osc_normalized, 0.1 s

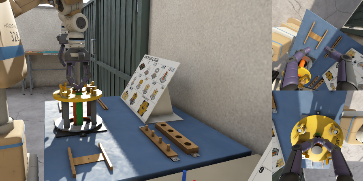R 298 -27 173, 1 0 -100, -100 4 -1, 0, tips 0 -6 144, 0 4 145. L 306 297 222, 1 0 -100, 87 50 1, 37, tips 0 27 146, 0 -27 147. Base. Camera 163 -864 367, 40 88 -24, 91 -41 3

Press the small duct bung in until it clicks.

[0.002, 0.001, -0.012, 0.000, 0.000, 0.000, 1.00, 0.000, -0.006, 0.007, 0.000, 0.002, 0.007, 0.000, 0.000, 0.000, 0.000, 0.000, 0.000, 0.42, 0.000, 0.000, 0.000, 0.000, 0.000, 0.000, 0.000, 0.000, 0.000]
